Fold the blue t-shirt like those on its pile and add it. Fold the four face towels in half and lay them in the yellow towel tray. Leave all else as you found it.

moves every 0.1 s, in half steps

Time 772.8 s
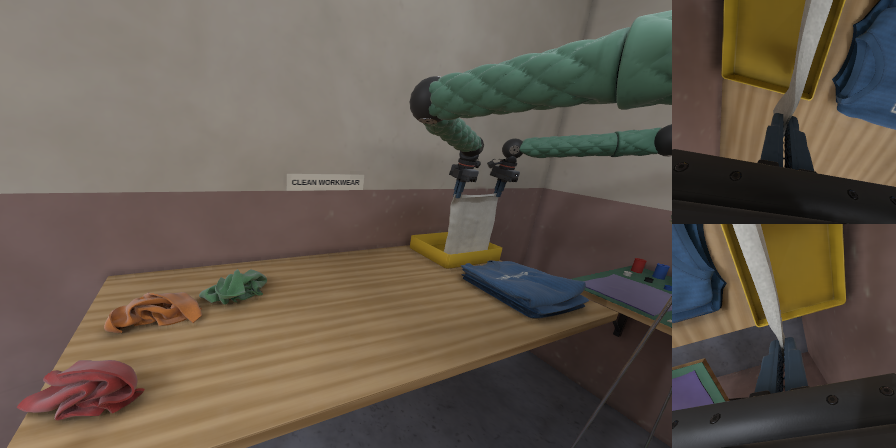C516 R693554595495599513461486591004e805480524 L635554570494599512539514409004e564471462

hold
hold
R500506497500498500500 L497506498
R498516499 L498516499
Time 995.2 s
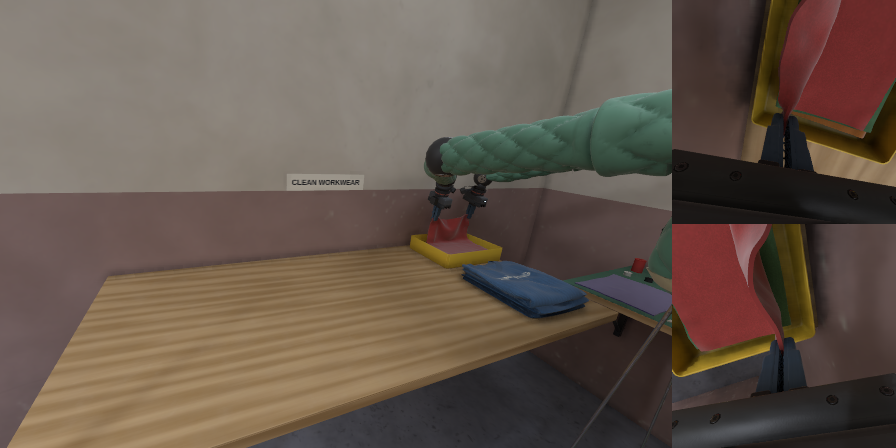C516 R678589625491598519460480589003e774492535 L628589603498598522540521411004e584507474

hold
hold
hold
hold
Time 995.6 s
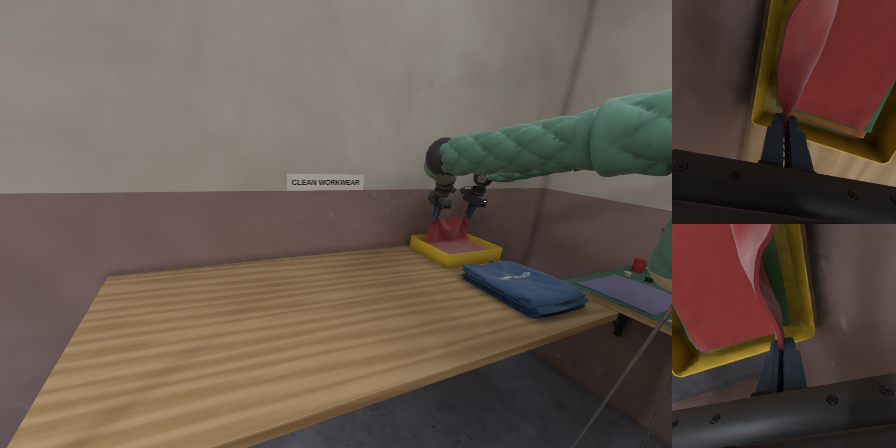C516 R678590626491598518460480589003e774492535 L628590604498598522540521411004e584507474

R505496491 L502496491
R508498483 L504498485
R513502477 L505500478500502500500
R516506474502502501500 L504502475
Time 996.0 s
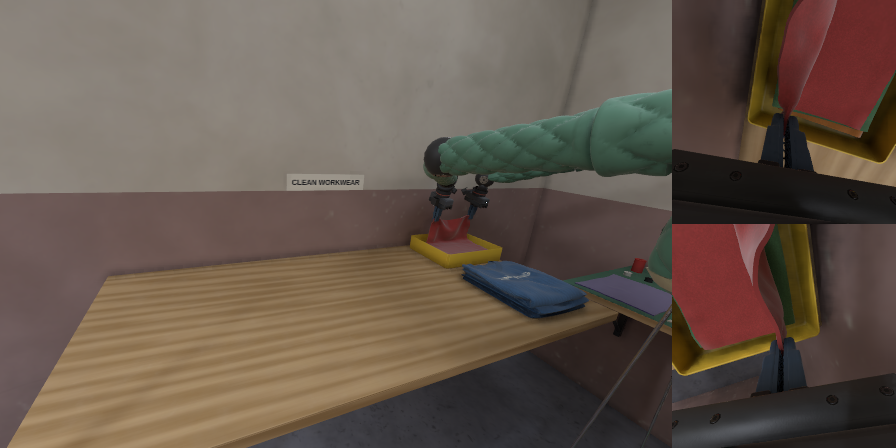C516 R680590623492598519460479589003e777492534 L629590601498598522539521411004e582507473

R515508471e496512502 L506504474
R515508471 L508506473
R514508473 L507508475
R514510473 L507508475500500497500
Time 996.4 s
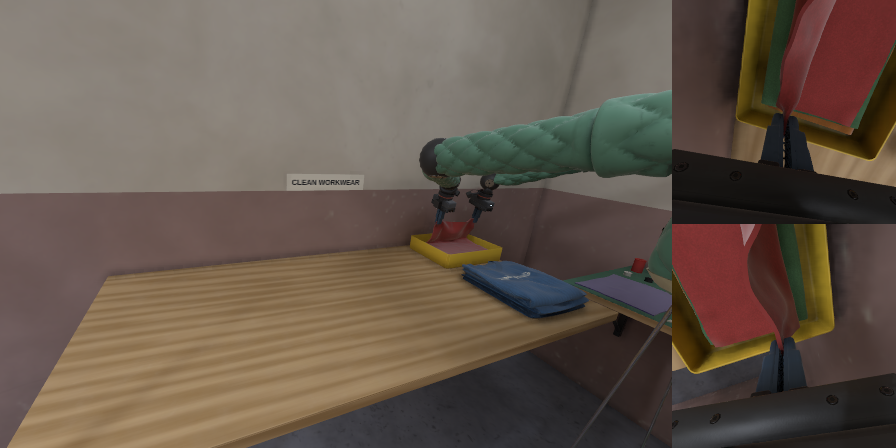C516 R684593617491598519461479590003e783491533 L630592596498598522539521410004e578508471

R514510473 L506508474
R513512474498500499500 L507510475
R511514473 L507512475498500499500e517514508
R512516472498500499500 L507514475
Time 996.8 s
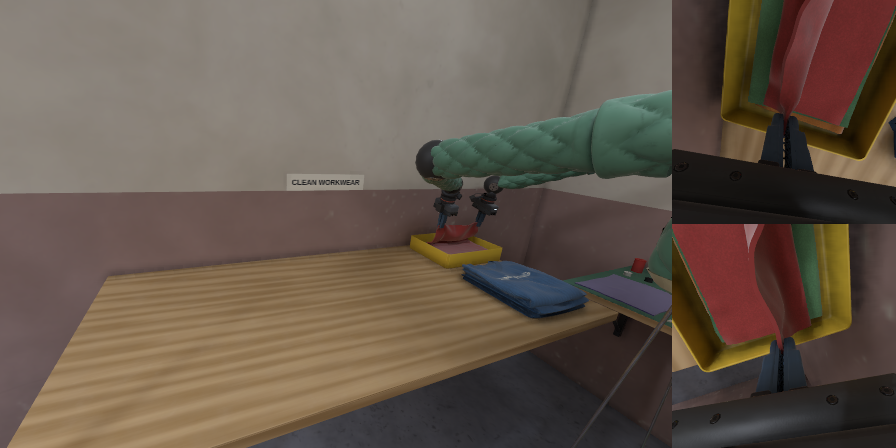C516 R687596612492598518461480590003e787492532 L632595591499598521539519410004e575509469

R513516474 L507512475
R511516473498500499500 L507516475497500500500
R511516473498500499500 L506516477
R510518475498500499500e483518505 L507518475498500499500
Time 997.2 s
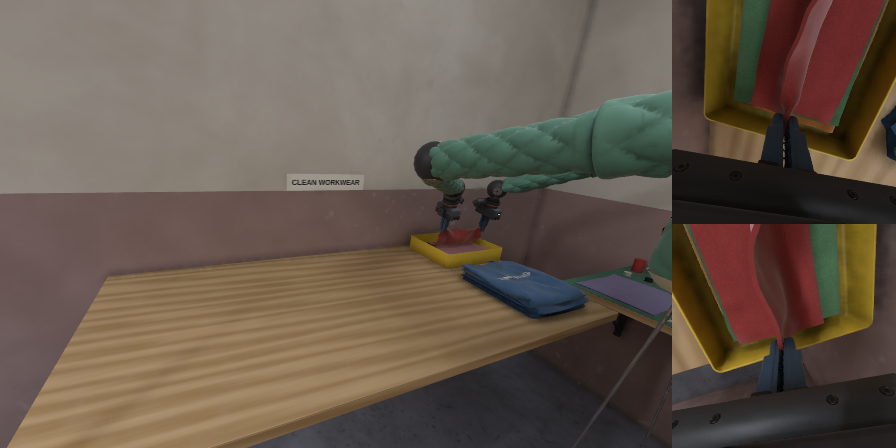C516 R690601607492598517461481590003e790494531 L634599586499598519539518410004e574511468

R507520478498500499500 L506520477498500499500
R507518478498500499500 L506520479498500499500
R509520479498500499500 L508520481498500499500
R509522479498500499500 L506520479498500499500
